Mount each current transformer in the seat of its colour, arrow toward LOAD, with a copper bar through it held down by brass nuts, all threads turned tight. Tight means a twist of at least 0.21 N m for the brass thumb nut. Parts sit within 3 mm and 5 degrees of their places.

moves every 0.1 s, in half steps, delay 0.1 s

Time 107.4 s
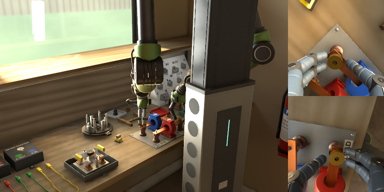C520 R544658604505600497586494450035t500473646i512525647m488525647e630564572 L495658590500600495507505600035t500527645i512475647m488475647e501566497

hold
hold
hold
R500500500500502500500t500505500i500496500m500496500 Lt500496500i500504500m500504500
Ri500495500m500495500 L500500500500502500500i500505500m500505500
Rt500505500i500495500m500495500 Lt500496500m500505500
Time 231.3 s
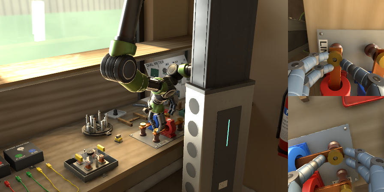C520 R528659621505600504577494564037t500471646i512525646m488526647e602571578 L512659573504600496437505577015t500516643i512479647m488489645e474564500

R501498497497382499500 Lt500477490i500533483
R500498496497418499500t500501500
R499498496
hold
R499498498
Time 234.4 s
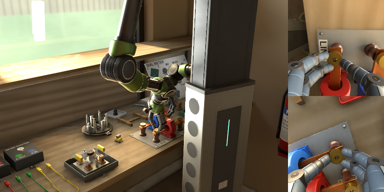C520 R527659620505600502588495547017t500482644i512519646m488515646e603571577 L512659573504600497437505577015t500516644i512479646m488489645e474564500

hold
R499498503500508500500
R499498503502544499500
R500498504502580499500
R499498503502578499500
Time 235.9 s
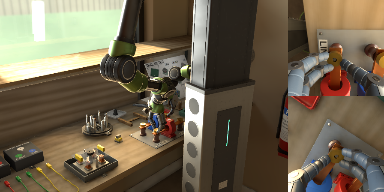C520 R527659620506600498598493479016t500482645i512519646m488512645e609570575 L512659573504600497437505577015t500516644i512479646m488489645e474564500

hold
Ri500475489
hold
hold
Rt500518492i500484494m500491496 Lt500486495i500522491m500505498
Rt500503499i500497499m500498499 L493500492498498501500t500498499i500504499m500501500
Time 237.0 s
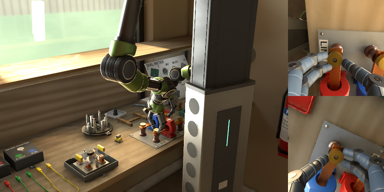C520 R527659621505600498596494474025t500478645i512523647m488516646e609570575 L512659573504600496432505573023t500520645i512475646m488485646e475564501

R502500499500406500500i500502500m500511500 L496500495500406500500t500507500i500499500m500487500
R500498496500390500500t500499500m500506501 L499500496500390500500t500503501i500502500
R499498496499388503500m500501501 L499500496501390502500m500498501
R497498499499416503500 L499498498499416503500
R497498499499450503500 Lm500503501
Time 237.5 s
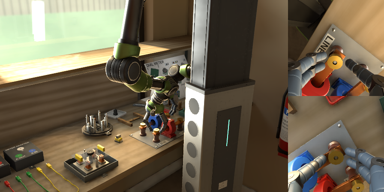C520 R528659620506600502593494536036t500473645i512526647m488527646e605571576 L511659572506600500402505518036t500527645i512474646m488472646e479566505

Lm500502500
hold
L501500497
hold
R502500499
hold
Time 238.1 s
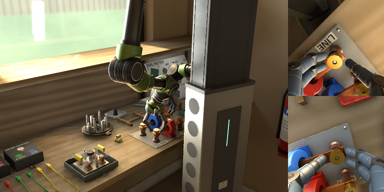C520 R527659620505600503587495549035t500473645i512526647m488526647e603571577 L511659572505600500400505504035t500526646i512475646m488475647e481567507

hold
R503500501
R504500500
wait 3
Rt500503500i500496500m500496500 Lt500496500i500504500m500504500
Rt500504500i500495500m500495500 Lt500495500i500505500m500505500
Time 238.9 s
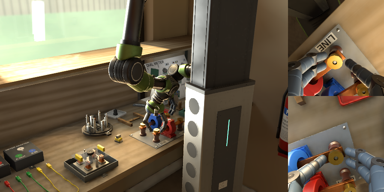C520 R528659621505600503587495549035t500474645i512526647m488526647e603571577 L511659572505600499400505504035t500526646i512475646m488475647e481567507

R500500500500502500500t500504500i500495500m500495500 L502500499500502500500t500495500m500505500
Rt500504500i500495500m500495500 Lt500495500i500505500m500505500
R500500500500504500500t500504500i500495500m500495500 L502500499500504500500t500495500i500505500m500505500
R502500499500506500500t500499500i500495500m500495500 L500498500500506500500t500499500i500505500m500501500
R502498499500526500500i500495500m500499500 L500498500500526500500t500494498i500504499m500504499
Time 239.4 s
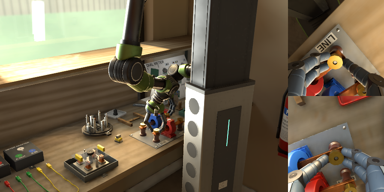C520 R528659621505600503588495548023t500478645i512518647m488519647e603571577 L511659572505600499400505506023t500520646i512481647m488480647e481567507

R500500500500548500500t500506498i500496498m500496498 L501500502500548500500t500483492i500512495m500513495
R500500500500576500500t500518493i500488495m500487495 L501500502500576500500t500473486i500520491m500521491
R500500500502594499500t500528487i500480491m500479491 L503498501500594500500t500471484i500523489m500523490
R500498500503604501500t500529486i500479491m500478491 L502498499500604500500t500473486i500525489m500521491
R502498499503604501500i500480491 L501498497500604500500t500474487m500519492
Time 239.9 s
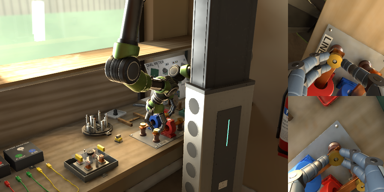C520 R528659621507600500599493510018t500480644i512514646m488516646e606571575 L511659573505600497410505544017t500517643i512479647m488485645e478566505

R501498497501578504500m500477490 L500498496501580502500i500528488m500517493
Ri500485493m500475489 Lm500516493
R501498491501522502500t500525488m500474488 Lt500475488i500530487
L495498491502508499500i500531486m500512494
Ri500488494m500473488
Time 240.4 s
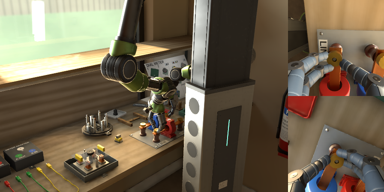C520 R528659623505600499595495470015t500482643i512509644m488519647e609570575 L512659573503600496436505577014t500515643i512478647m488489645e475564501

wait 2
Rt500521491i500491496m500477491 Lt500481492i500525490m500509496
Rt500508497i500497498m500491497 Lt500493497i500510497m500503498
Rt500499500i500501500m500501500 Lt500501500i500499500m500499500
R498498490t500498500i500502500m500502500 Lt500502500i500498500m500498500
Rt500497500i500502500m500503500 Lt500503500i500497500m500497500
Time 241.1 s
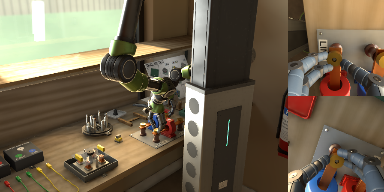C520 R528659622505600499595495469018t500480644i512511645m488521647e609570575 L512659573503600496436505577018t500517644i512476647m488488645e474564500

Rt500497500i500503500m500503500 Lt500503500i500497500m500496500
R499492492t500487501i500517500m500510500 L495494491t500513501i500491500m500483501
R499486496t500481501i500525500m500513500 L495486493t500521501i500489499m500475500
R499470498t500487501i500523500 L496472495t500516501i500492499m500474500
R503456501t500495500i500510500 L499458498t500507500m500489500
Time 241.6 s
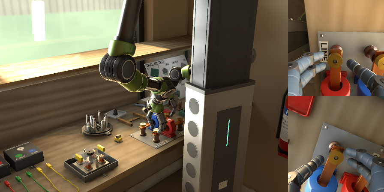C520 R527658621505600499595494468049t500465645i512531646m488531647e610570574 L511658572503600496436505577048t500533645i512467647m488469646e474563499

R506438504i500501500 L499440496t500501501m500499501
R513424510 L492424490m500504501
R527414524t500500501 L477414475
R542410537 L461410460497500499500
R554420550 L447422446492500495500
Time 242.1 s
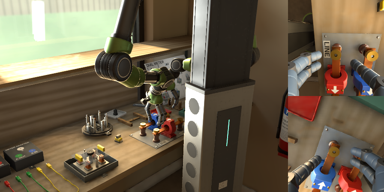C520 R530645623505600499595495468055t500463645i512536646m488535647e613569572 L509645570503600496436505577056t500537646i512464646m488464647e471560495

R561436558 L438436440485500489500
R561454558 L439454442478500483500
R555466554 L446466448475500480500
R544478541 L460476464478500483500
L477486479487500488500
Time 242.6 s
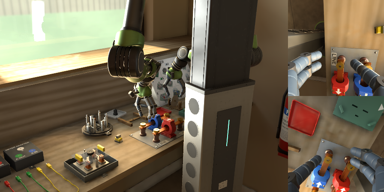C520 R540634634505600499595495468056t500463646i512536646m488535647e612568565 L498634559513598484437520575055t500537646i512464646m488464647e483552475

R513494512
hold
hold
L497500499
hold
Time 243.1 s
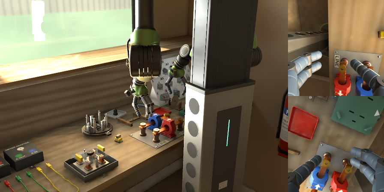C520 R543633636505600499595495468056t500463646i512536646m488535647e610568564 L496633558517597480438526574055t500537646i512464646m488464647e498552472

hold
hold
hold
hold
hold
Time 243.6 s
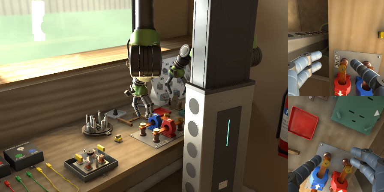C520 R543633636505600499595494468056t500463646i512536646m488535647e610568564 L496633557516597480438526574055t500537646i512464646m488464647e498552472

hold
hold
hold
hold
hold
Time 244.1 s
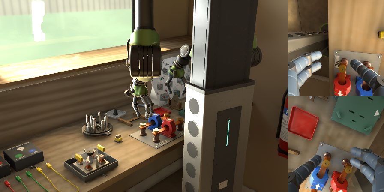C520 R543633636505600499595494468056t500463646i512536646m488535647e610568564 L496633557516597480438526574055t500537646i512464646m488464647e498552472

hold
hold
hold
hold
hold
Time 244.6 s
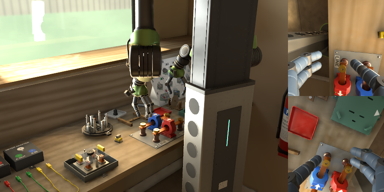C520 R543633636505600499595494468056t500463646i512536646m488535647e610568564 L496633557516597480438526574055t500537646i512464646m488464647e498552472

done
